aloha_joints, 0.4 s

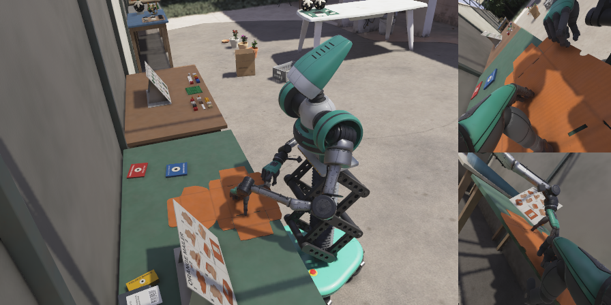R joints -46 20 -16 136 40 -19 -45, 258 -43 1, 38 31 -87, 67 56 49, 30, tips 16 16 107, 16 79 107, 6 44 74, -10 40 66, -21 39 60. L joints 34 35 -43 102 71 -70 -54, 434 62 14, 10 -2 -100, 2 100 -2, 96, tips 15 13 122, 21 -105 124, 4 -110 124, -12 -107 122, -28 -104 102. Torso joints 251. Base. Camera 722 1332 1122, -16 -83 -53, -97 24 -8
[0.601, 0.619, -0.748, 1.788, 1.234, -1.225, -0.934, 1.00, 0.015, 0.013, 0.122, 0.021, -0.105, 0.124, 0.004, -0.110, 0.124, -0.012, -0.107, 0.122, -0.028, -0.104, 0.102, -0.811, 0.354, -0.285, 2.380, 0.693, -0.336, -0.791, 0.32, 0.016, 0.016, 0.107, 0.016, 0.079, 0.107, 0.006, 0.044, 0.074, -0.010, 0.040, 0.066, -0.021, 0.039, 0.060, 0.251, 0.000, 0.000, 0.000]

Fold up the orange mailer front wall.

[0.617, 0.601, -0.784, 1.755, 1.188, -1.249, -0.915, 0.94, 0.015, 0.009, 0.123, 0.021, -0.106, 0.124, 0.005, -0.096, 0.128, -0.013, -0.107, 0.122, -0.028, -0.104, 0.102, -0.693, 0.430, -0.297, 2.338, 0.785, -0.285, -0.773, 0.32, 0.016, 0.016, 0.107, 0.016, 0.079, 0.107, 0.006, 0.044, 0.074, -0.010, 0.040, 0.066, -0.021, 0.039, 0.060, 0.250, 0.000, 0.000, 0.000]
